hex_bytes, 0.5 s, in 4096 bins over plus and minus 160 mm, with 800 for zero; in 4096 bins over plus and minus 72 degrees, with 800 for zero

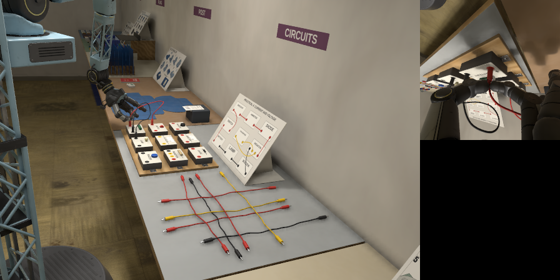R -357 633 1676, 64 73 -24, 29 6 96, 0, tips 0 -14 158, 30 120 160, 0 10 160, -30 120 161. Base. Camera 712, 3 39 92, 100 -8 0

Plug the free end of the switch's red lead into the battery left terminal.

83B808844800800800FFF8008227EC8007BE82F8007D57E78007B783A800800800
